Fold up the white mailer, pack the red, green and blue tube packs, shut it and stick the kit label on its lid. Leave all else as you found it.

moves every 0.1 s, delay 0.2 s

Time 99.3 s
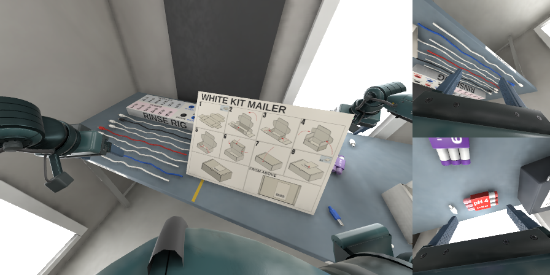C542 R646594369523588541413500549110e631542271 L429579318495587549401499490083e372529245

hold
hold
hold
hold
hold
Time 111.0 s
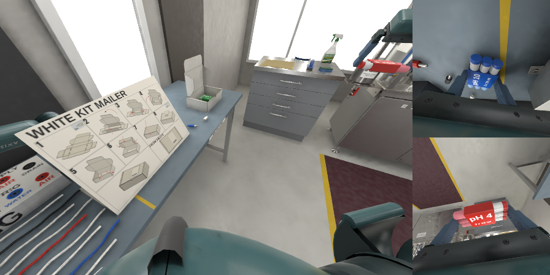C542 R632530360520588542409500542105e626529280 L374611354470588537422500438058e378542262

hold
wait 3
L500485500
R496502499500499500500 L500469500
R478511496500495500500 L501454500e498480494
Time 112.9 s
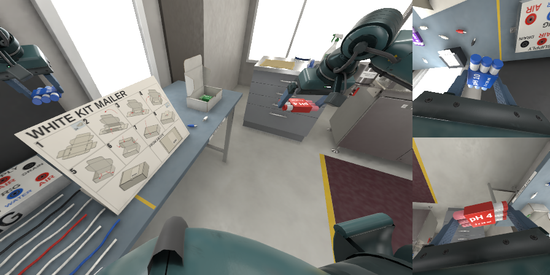C542 R575558350502588547400500504105e627536280 L384543351472588538419500441057e382516259

R447525490500489500500 L546481487500507500500
R446527490499489500500 L551492485500507500500
R447526490500489501500 L555498485500508500500
R447526489500489501500 L557500484499508500500
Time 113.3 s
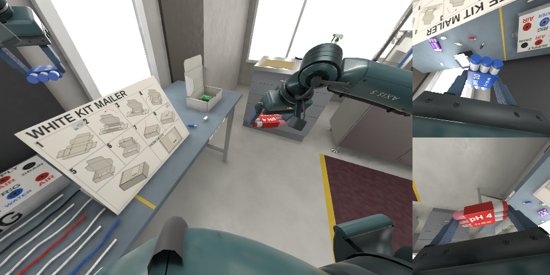C541 R552569346495588547401500488105e621534289 L401529346475588541414500448057e386509260

R451524489500490501500 L552500484499507499500
R469515493 L533500490500505499500
R491504498500498500500
hold
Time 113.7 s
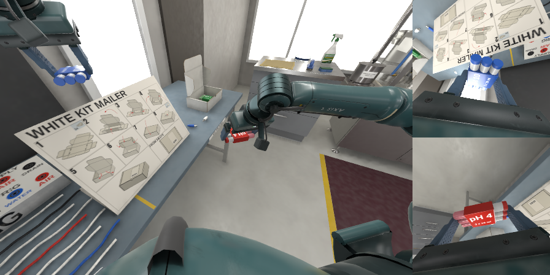C542 R529581342487588545404500472105e609536303 L425529339480588543409499459057e389506262

hold
hold
hold
hold
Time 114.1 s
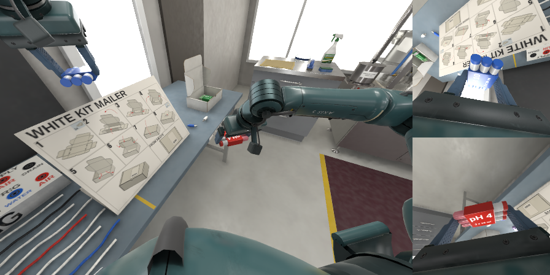C542 R526582341486588545405500470105e607536304 L427528338481588543408500460057e389505262

R501499501
L500500501
hold
L500500500
hold
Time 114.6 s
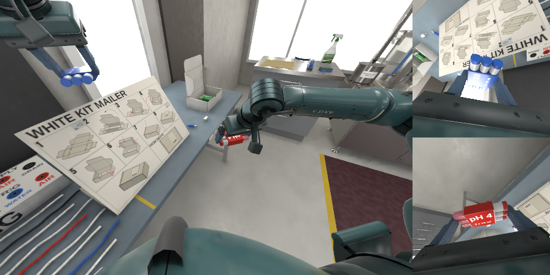C542 R527582342486588545405500470105e608536304 L427529338481588543408500460057e389505262

hold
B501498501
L500500500 B502496502
B503494504
B503492505
B504491506
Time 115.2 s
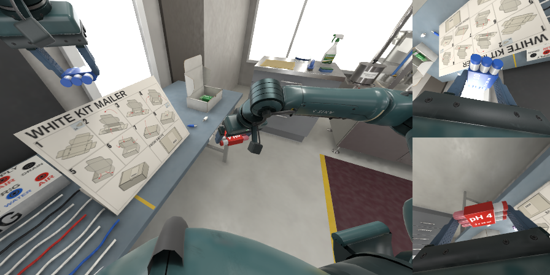C542 R527582342486588545405500470105e608536304 L427529338481588543408500460057e389506262

B505489507
B506487508
B507485509
B508483510
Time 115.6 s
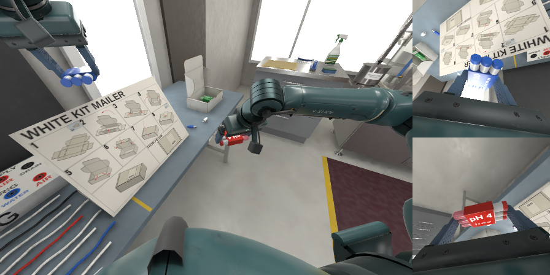C541 R527582342486588545405500470105e608536304 L427529338481588543408500460057e389506262

B509482511
B510480512
B511478513
B511476514
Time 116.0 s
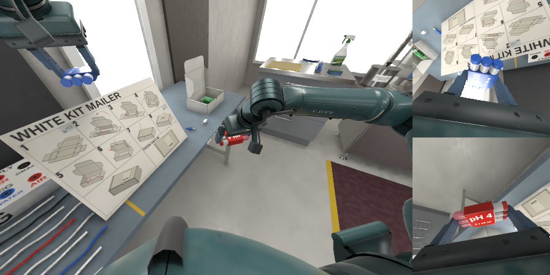C542 R527582342486588545405500470105e608536304 L427529338481588543408500460057e389506262

B511476515
B512474516
B513473517
B514471517
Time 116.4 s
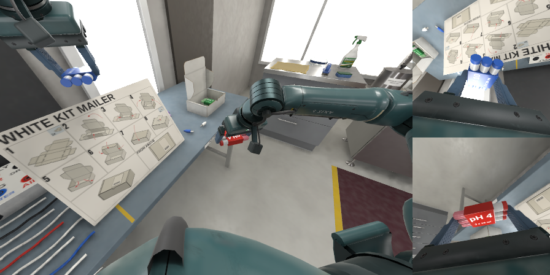C542 R527582342486588545405500470105e608536306 L427529338481588543408500460057e390506263

B515469518
B515469519
B516468520
B516466521
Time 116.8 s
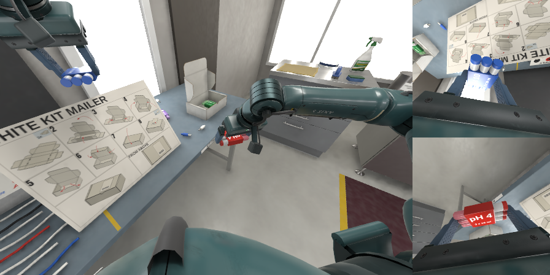C542 R527582342486588545405500470105e608536304 L427529338481588543408500460057e389506262

B517465521
B517465521
B518464522
B518463523
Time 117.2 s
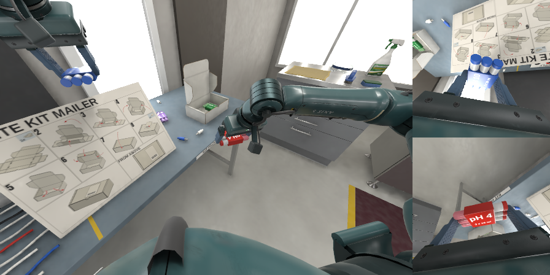C542 R527582342486588545405500470105e607536304 L427529338481588543408500460057e389506262

B518462523
B518462523
B519462523
B519461524
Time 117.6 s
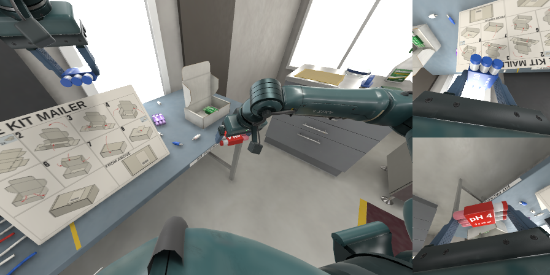C542 R527582342486588545405500470105e608536304 L427529338481588543408500460057e389506262

B519461524
B519460524
B519461524
B519461524
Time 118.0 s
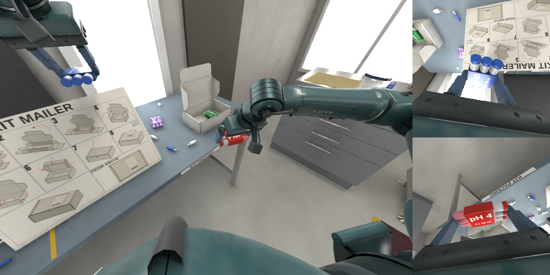C542 R527582342486588545405500470105e608536304 L427529338481588543408500460057e389506262

B520461524
B520461524
B519460524
B518461523
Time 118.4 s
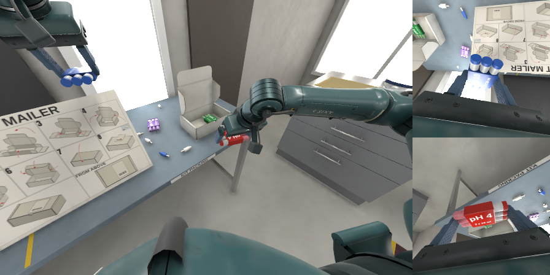C542 R527582342486588545405500470105e608536304 L427529338481588543408500460057e389506262

B518462523
B519462523
B518463523
B518464522
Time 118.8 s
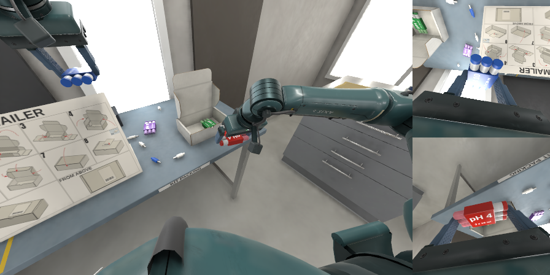C541 R527582342486588545405500470105e607536304 L427529338481588543408500460057e389506262

B517465522
B517465521
B517466521
B516467520
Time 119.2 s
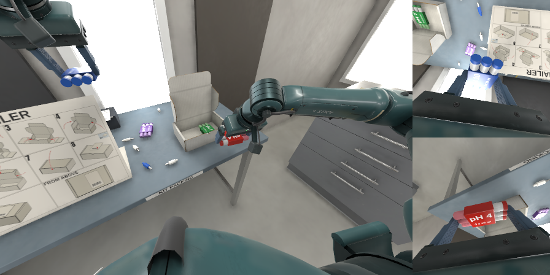C542 R527582342486588545405500470105e608536304 L427529338481588543408500460057e389506262

B515469519
B514470518
B514470518
B513472517
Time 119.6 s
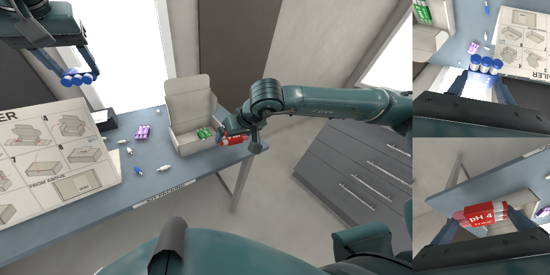C542 R527582342486588545405500470105e608536304 L427529338481588543408500460057e389506262

B513474516
B512475515
B511476515
B511478514
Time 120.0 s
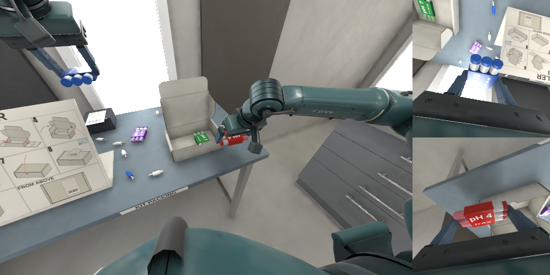C542 R527582342486588545405500470105e607536304 L427529338481588543408500460057e389506262

B510479512
B509481511
B508483511
B507484510
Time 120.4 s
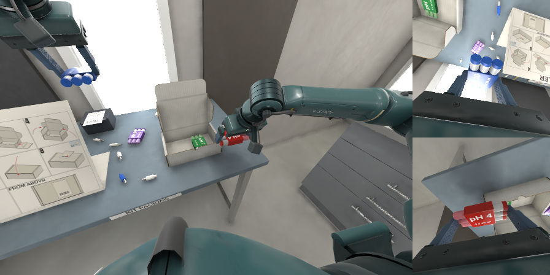C542 R527582342486588545405500470105e608536304 L427529338481588543408500460057e389506262

B506486508
B506488507
B505490506
B504492505
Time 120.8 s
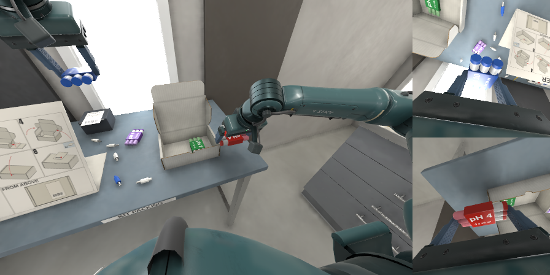C542 R527582342486588545405500470105e608536304 L427529338481588543408500460057e389506262

B503494504
B502496502
B501498501
hold
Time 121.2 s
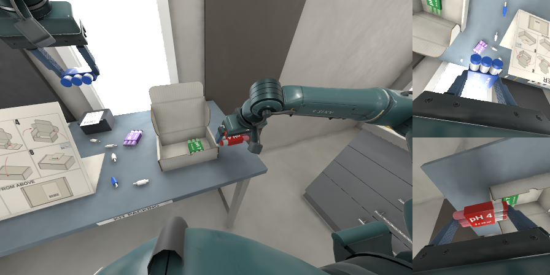C542 R527582342486588545405500470105e607536304 L427529338481588543408500460057e389506262

hold
hold
hold
L518516488500501500500
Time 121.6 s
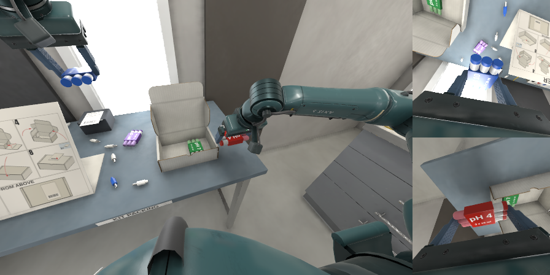C542 R527582342486588545405500470105e608536304 L427529338481588543408500460057e389506262

L536531477500502500500
L543537474500503500500
L543538476
L541540484499502500500
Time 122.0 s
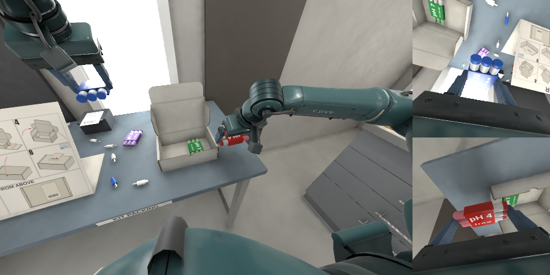C542 R527582342486588545405500470105e608536304 L437537332482588544408500462057e389507263

L540542493499503500500e517503523
L540545501500503499500e522506527
L540546507500503499500e527510531
L540547510
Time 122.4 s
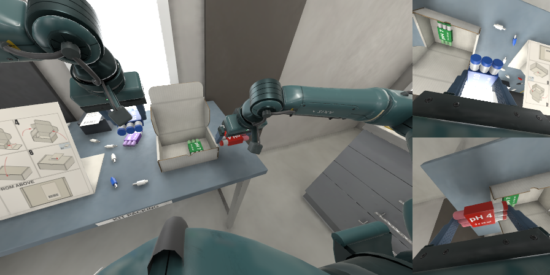C542 R527582342486588545405500470105e608536304 L455556326483588544406499466057e394508270

L539546510500502500500
L539546510500503500500
L536543509501503500500
L522526505
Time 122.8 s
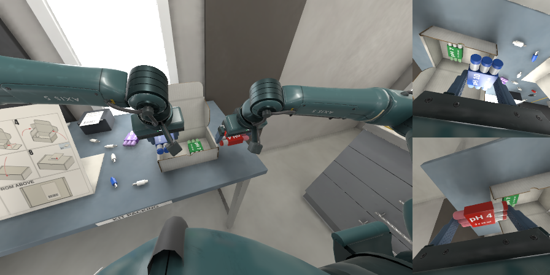C542 R527582342486588545405500470105e608536304 L473577330485588544405499469057e408514285

L507508502
hold
hold
hold
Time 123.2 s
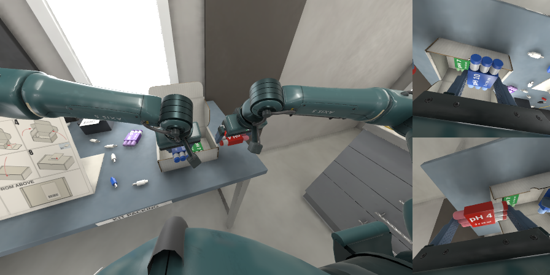C542 R527582342486588545405500470105e608536304 L481586332486588545404500471057e417520292

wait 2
L499499500
hold
L500499500
hold
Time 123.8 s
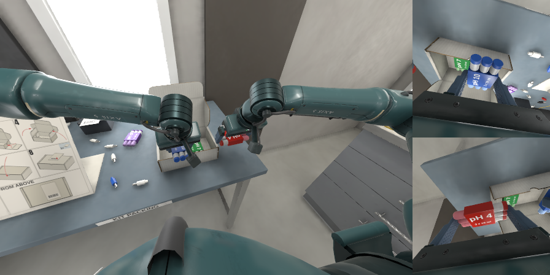C542 R527582342486588545405500470105e608536304 L481586332486588545404500471057e417520292

hold
L496503519
L491507537499500499500
L489512540
L489515533500501500500
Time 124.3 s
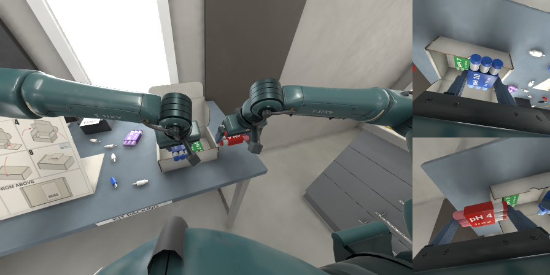C541 R527582342486588545405500470105e608536304 L480586335486588545404500471057e417521292

L491524521
L493532509
L493536503
L494534501
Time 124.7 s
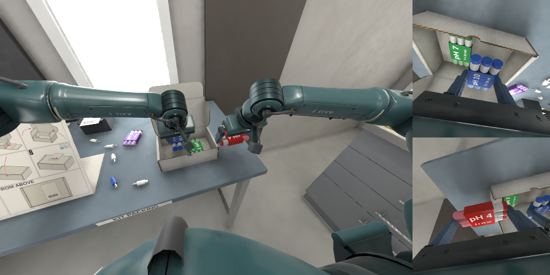C542 R527582342486588545405500470105e608536304 L475596350487589544404500471057e417529294

L497529501
L499522501500500500512
L500512501
hold
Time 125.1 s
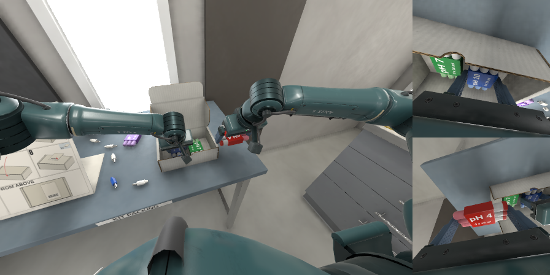C542 R527582342486588545405500470105e608536304 L474608351487589544404500471057e417535295

hold
hold
hold
L500484498
L502468495
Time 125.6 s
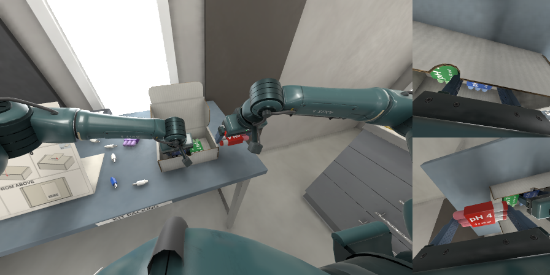C542 R527582342486588545405500470105e608536304 L474611351487589544404500471069e417537295

L506459492e497474495
L508458487e500473495
L502460476
R496500499 L492465466500499500495
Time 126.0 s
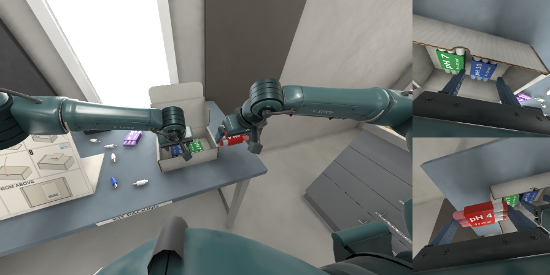C542 R527582342486588545405500470105e608536304 L475600349487589544404500471069e416530294

R475501495 L480467465502494497500
R453503491 L469470470504488494500
R442505489 L459473476505482491500
R441505488 L453473481506478489500
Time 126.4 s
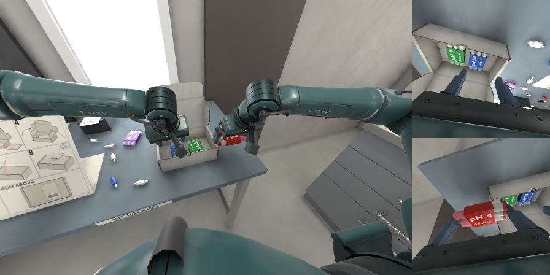C541 R522582341486588545405500470105e603536308 L471583336487588545405502468064e408519288

R443504488 L451473483506477489500
R447504489500500501500 L454475485506478490500
R467502493 L471485490504486493500e480499473
R489500498
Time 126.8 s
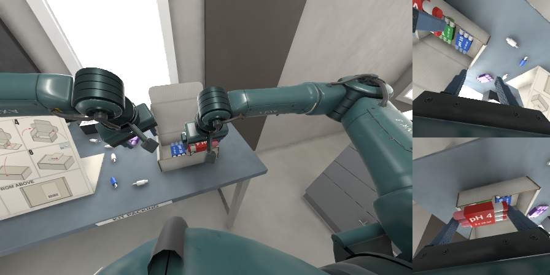C542 R497584336487588545404500470105e578536320 L452571327486586549421520442064e390517271

hold
hold
hold
L499500500
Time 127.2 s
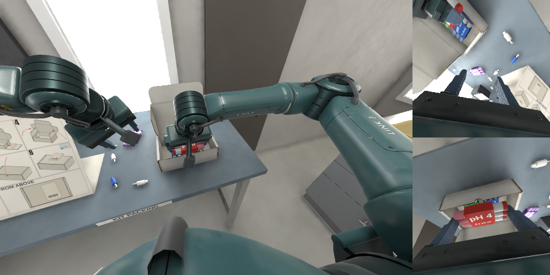C542 R488585335486588545404500471105e569536322 L445567324485585550430527434064e384517264

hold
R500500499
hold
hold
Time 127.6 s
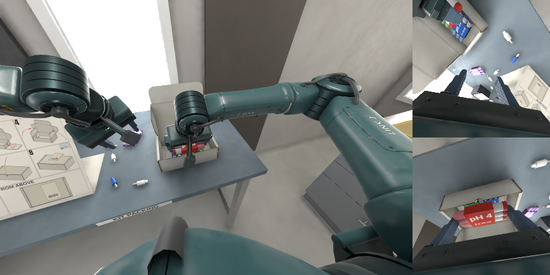C542 R488585335486588545404500471105e569536322 L445567324485585550430527434064e385517264

hold
R494504521
R489508540
R489513542
R492519535
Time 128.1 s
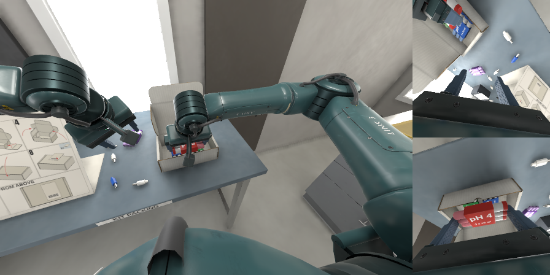C541 R487585338486588545404500470105e569537322 L445567324485585550430527434064e385517265

R495528523501500500500
R497534511
R498532505
R499525502500500500510
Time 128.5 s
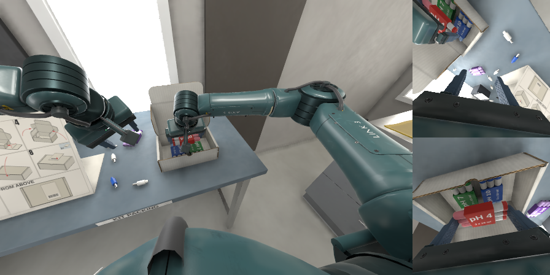C542 R484594353486588545404500471105e565542322 L445567324485585550430527434064e385517264

R500515500
hold
hold
hold
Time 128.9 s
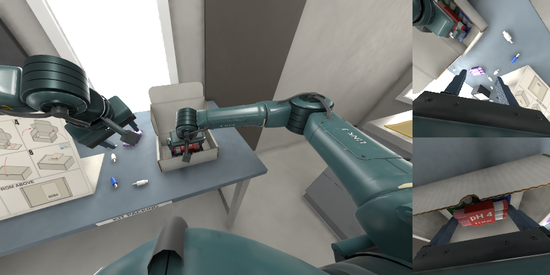C542 R483605354486588545404500471110e564547322 L445567324485585550430527434064e385517264

hold
R501484498
R502469494
R507462485
R514463474
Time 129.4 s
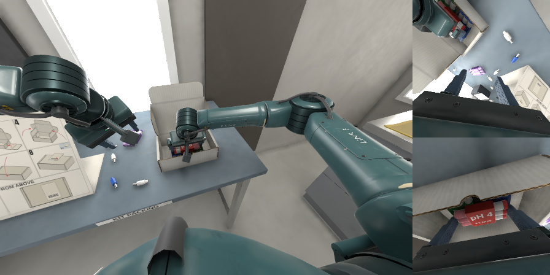C542 R483602354486588545404500471110e564546322 L445567324485585550430527434064e385517264

R522467467
R527474467499502500478 L503498502501498499500
R530485483492510503500 L516489515504491494500
R530495500485518507500 L530479528507483489500
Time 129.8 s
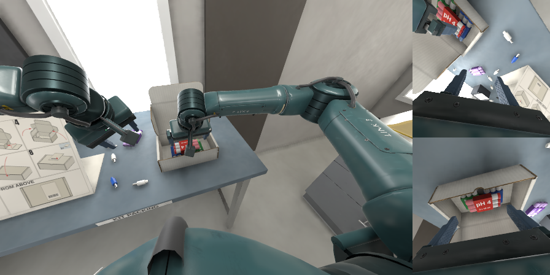C542 R489586344486588545404500471110e571537321 L445567324485585550430527434064e385517264

R530499509482522509500 L537475534508479487500
R530498509482523509500 L537473535509478486500
R529498508483523508500e525502490 L536473534509478485500
R528498508483523508500 L536474534509478486500
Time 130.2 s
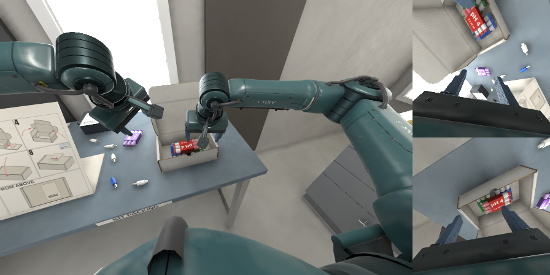C542 R502582340486594532401487494088e583537318 L456560334485583554450541424064e395513274

R528497509482523509500 L536474534510478486500
R528498509482523509500 L537473534510479486500
R523498511483523508500 L535474533509479486500
R518497513483522508500 L532478533509480487500
